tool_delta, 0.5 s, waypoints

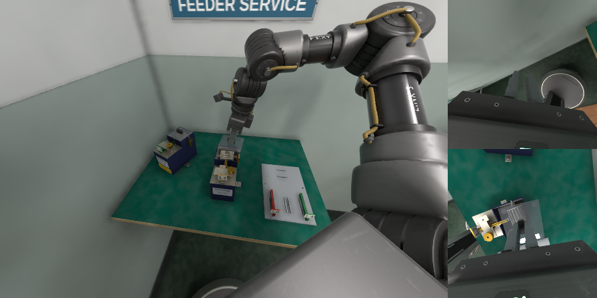R 30 340 438, -19 98 6, 26 -1 97, 11. L -335 204 29, -47 85 -23, 65 51 56, 16. Base. Head -26 42. Camera 526, 0 66 75, 100 0 0

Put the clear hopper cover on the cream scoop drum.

R507473521503501487489 L500501500 B500500500 E501500
